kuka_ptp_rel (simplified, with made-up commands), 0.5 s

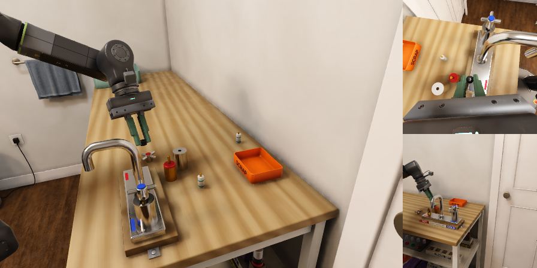R joints 27 33 85 -32 64 -78, 439 -379 964, -20 -43 -88, -91 41 0, 16. Torso joints 378. Camera 22 -834 1262, 76 49 -44, 52 -85 -5

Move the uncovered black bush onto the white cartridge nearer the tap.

PTP_REL {A1 7.77, A2 7.38, A3 -8.12, A4 5.15, A5 -13.39, A6 -31.87}
GRIP(12.4)
